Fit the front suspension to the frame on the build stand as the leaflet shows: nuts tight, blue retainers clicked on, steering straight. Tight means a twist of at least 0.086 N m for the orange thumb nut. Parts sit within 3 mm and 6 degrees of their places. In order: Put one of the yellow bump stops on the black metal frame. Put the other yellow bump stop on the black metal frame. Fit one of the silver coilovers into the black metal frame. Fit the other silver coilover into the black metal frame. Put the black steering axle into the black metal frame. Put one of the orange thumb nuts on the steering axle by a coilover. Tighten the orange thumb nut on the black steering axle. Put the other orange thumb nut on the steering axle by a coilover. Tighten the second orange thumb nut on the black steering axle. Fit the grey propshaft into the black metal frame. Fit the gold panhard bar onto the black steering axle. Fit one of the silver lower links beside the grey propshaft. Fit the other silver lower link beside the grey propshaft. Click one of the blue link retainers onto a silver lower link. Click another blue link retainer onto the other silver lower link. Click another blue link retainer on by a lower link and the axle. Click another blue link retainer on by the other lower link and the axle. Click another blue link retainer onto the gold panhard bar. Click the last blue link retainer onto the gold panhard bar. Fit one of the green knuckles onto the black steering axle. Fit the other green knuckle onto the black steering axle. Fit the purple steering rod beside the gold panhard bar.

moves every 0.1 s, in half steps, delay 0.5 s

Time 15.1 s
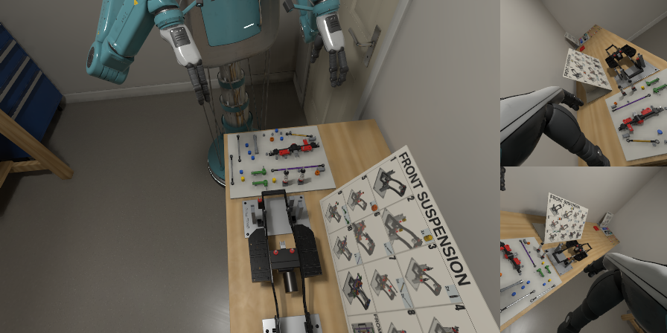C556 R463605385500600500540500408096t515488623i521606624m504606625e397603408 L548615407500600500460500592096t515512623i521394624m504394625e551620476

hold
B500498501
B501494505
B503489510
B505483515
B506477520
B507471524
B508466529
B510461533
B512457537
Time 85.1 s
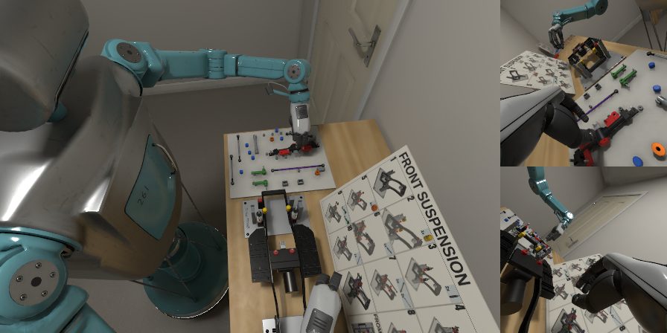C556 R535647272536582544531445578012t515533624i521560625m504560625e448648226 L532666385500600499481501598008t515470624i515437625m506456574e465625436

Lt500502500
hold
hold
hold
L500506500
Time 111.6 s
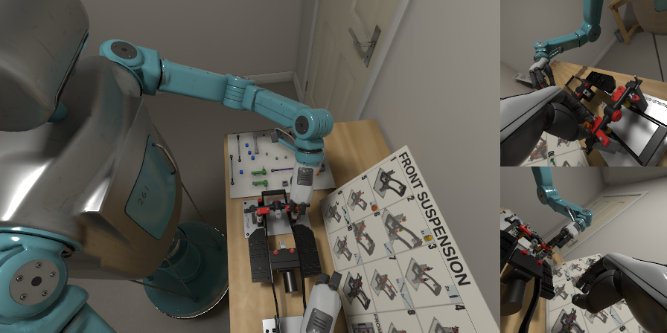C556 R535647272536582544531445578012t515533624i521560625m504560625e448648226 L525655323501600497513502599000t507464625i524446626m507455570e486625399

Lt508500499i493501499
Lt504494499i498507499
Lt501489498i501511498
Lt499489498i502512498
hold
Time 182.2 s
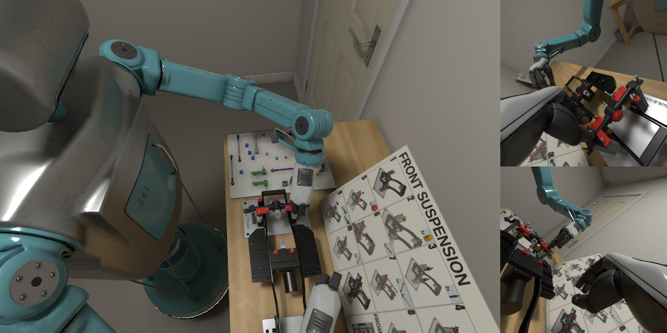C556 R535647272536582544531445578012t515533624i521560625m504560625e448648226 L525655322501600497513503599003t516467625i516442626m506456571e486625399

Lt497487497
Lt497487498i502510498
Li501510497
Lt492497499i503500500
Lt491499499i505497500
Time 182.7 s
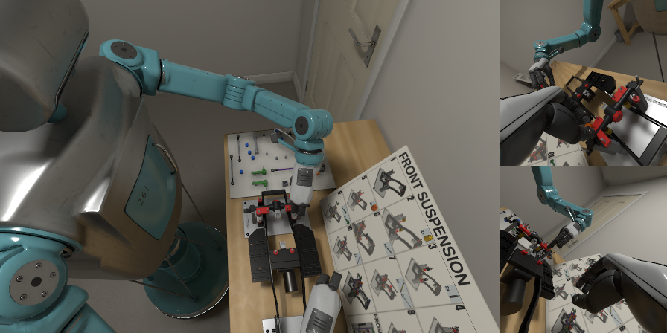C556 R535647272536582544531445578012t515533624i521560625m504560625e448648226 L525655322501600497513503599002t514466625i519443625m506456571e486625399

Lt491501499i505494501
Lt496502499i501494500
Lt504505499i495493500
Lt511506500i490494500
Lt512505500i489495500
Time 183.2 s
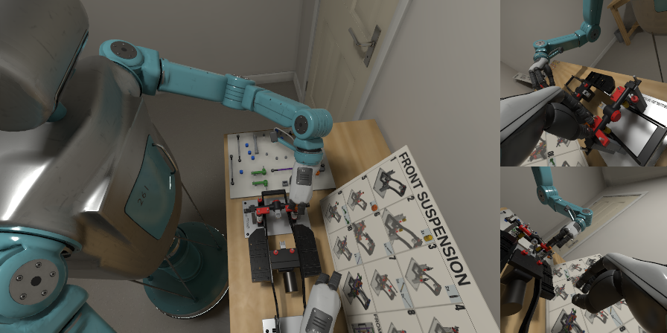C556 R535647272536582543531445578012t515533624i521560625m504560625e448648226 L525655323501600498513502599000t510465626i524449625m506456571e486625400

Lt508501500i493501500
Lt504494499i498507499
Lt501489498i501512498
Lt499489498i502512498
Lt498490498
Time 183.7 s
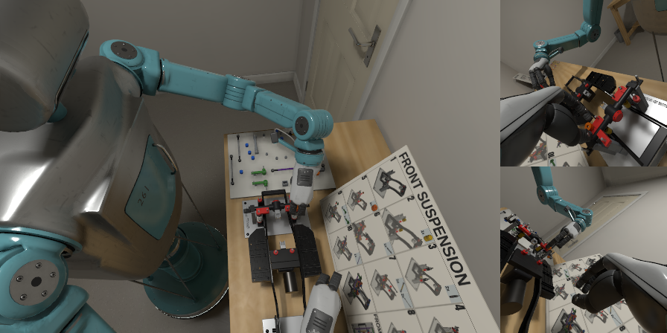C556 R535647272536582544531445578012t515533624i521560625m504560625e448648226 L525655322501600497513503599007t510469625i520439626m506456571e486625399

Li502510497
Lt498490497i502510496
Lt497489497i503510496
Lt497488497i503510496
Li504511497
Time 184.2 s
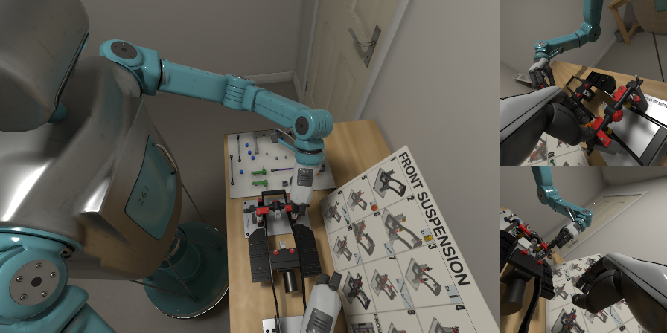C556 R535647272536582544531445578012t515533624i521560625m504560625e448648226 L525655322501600497513503599003t515467625i516443626m506456571e486625399

Lt498488498
Lt498488498i502510497
Lt493497500i502501500
Lt491498499i503498500
Lt491500499i505495501
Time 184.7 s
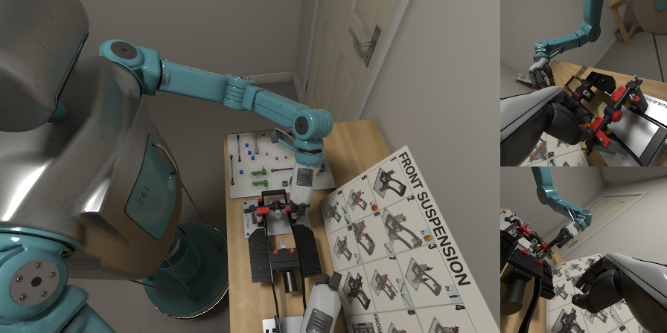C556 R535647272536582544531445578012t515533624i521560625m504560625e448648226 L525655322501600497513503599001t513466625i520444625m506456571e486625399

Lt495501499i503495500
Lt502505499i498494500
L500500500t509506500i492494500
Lt512506500i488495500
Lt510502500i491499500
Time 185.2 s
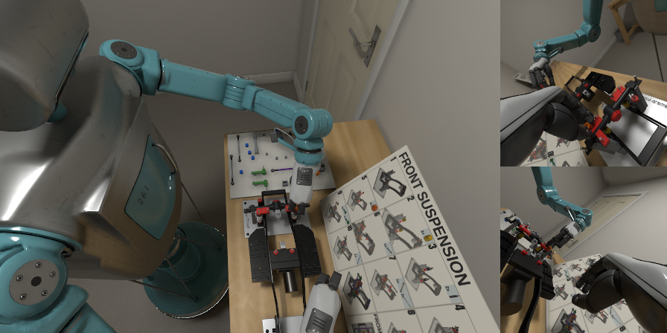C556 R535647272536582544531445578012t515533624i521560625m504560625e448648226 L525655323501600497513502599000t506465626i525447625m506456571e486625399

Lt506496499i496504499
Lt502490498i500510498
Lt501488498i502512498
Lt498490498
Li502510497
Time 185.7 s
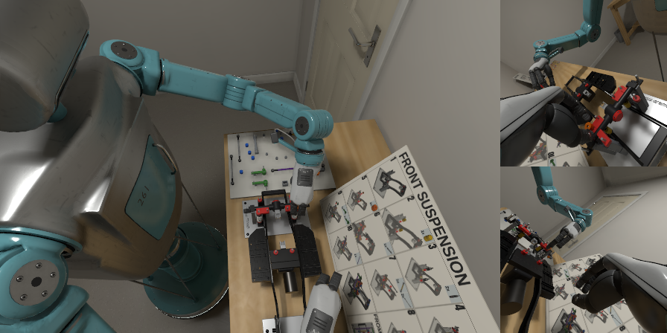C556 R535647272536582544531445578012t515533624i521560625m504560625e448648226 L525655322501600497513503599009t513470625i518438626m506456571e486625399

Lt497490498
Li503510497
Lt497489498
Lt497488497i504511497
Lt497487497
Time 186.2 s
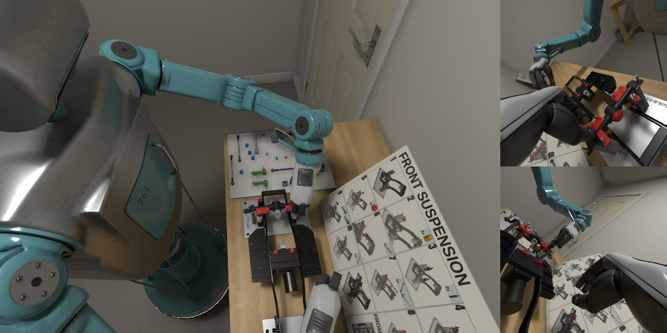C556 R535647272536582544531445578012t515533624i521560625m504560625e448648226 L525655322501600497513503599003t516467625i516442626m506456571e486625399

Li502511497
Lt498488498
Lt492498499i503500500
Lt490500499i505497500
Li504495500
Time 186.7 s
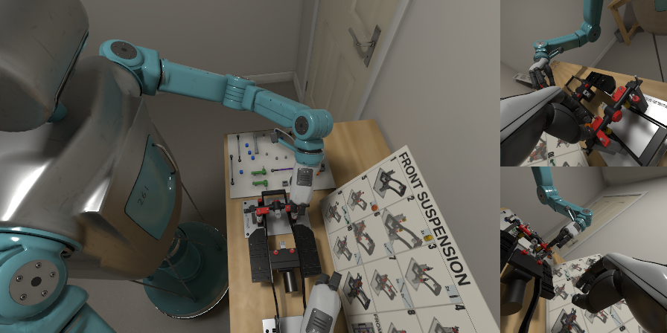C556 R535647272536582544531445578012t515533624i521560625m504560625e448648226 L525655322501600497513503599000t513466625i521445626m506456571e486625399

Lt497502499i500494500
Lt506506500i494493500
Lt511506500i489494500
Lt511505500i490496500
Lt507499500i494502500
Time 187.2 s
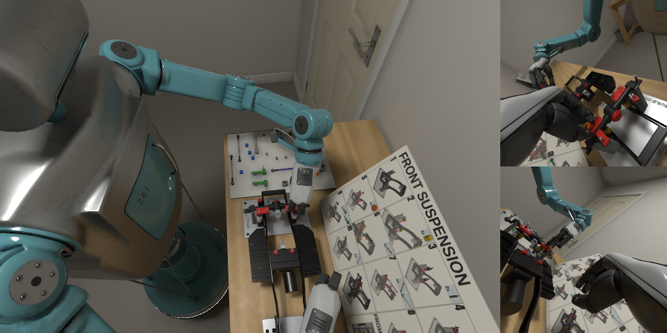C556 R535647272536582544531445578012t515533624i521560625m504560625e448648226 L525655322501600497513502599000t506465625i526446626m506456571e486625399

Lt504492499i499508499
Lt501488498i501513498
Lt499489497i502511497
Lt498490498
Li502510497
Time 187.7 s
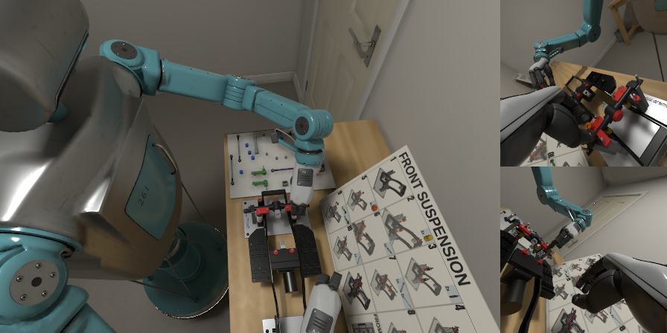C556 R535647272536582544531445578012t515533624i521560625m504560625e448648226 L525655322501600497513503599009t514471625i517438626m506456571e486625399

Lt498490498i503510497
Lt497489497
Lt497488497i504511496
Lt497488497
Lt497488498i502511497
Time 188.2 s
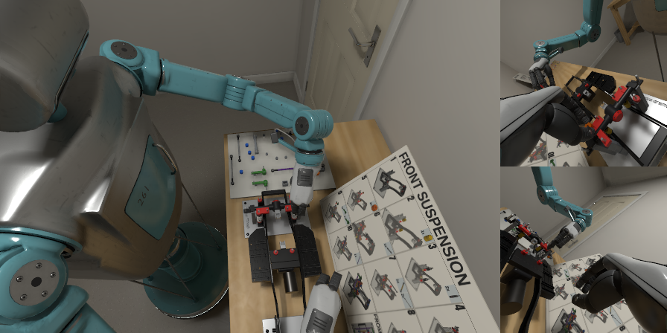C556 R535647272536582544531445578012t515533624i521560625m504560625e448648226 L525655322501600497513503599003t515467625i517443626m506456571e486625399

Lt498488498
Lt493497499i502501500
Lt491499499i504498500
Lt490500499i505496500
Lt495501499i502495500
